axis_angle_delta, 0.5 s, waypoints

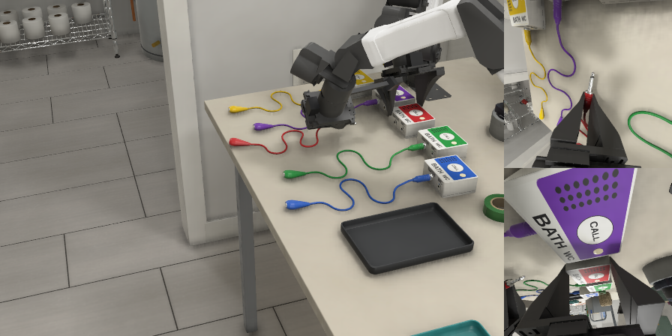R 193 -135 33, -1 48 -88, -100 1 1, 70. L 355 -117 33, -4 -57 -82, 4 82 -57, 12. Camera 880 1035 716, -23 -81 -53, -96 29 -3

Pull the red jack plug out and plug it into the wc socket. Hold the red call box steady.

right position: -1.2 0.2 0.0; rotation: 0.22 -0.77 0.60 1.2; gripper: 6.0
left position: -4.9 0.2 -1.6; rotation: 0.46 0.86 -0.20 8.6; gripper: 0.2
